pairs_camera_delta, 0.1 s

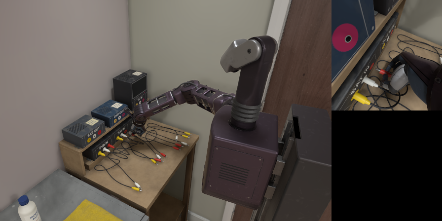R -182 132 1271, -55 78 31, 42 -6 90, 1, tips 15 28 90, 16 47 92, 6 38 53, -8 37 46, -18 35 42. Base. Camera 1619, 3 -86 -51

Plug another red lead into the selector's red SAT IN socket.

position x=-3 y=-1 z=+1 rotation rx=-0.7 ry=+2.4 rz=+0.7 grip=-1 thumb thumb_x=+0 thumb_y=+5 thumb_z=-2 index index_x=+1 index_y=-5 index_z=-4 middle middle_x=+0 middle_y=+0 middle_z=+0 ring ring_x=+0 ring_y=+0 ring_z=+0 little little_x=+0 little_y=+0 little_z=+0
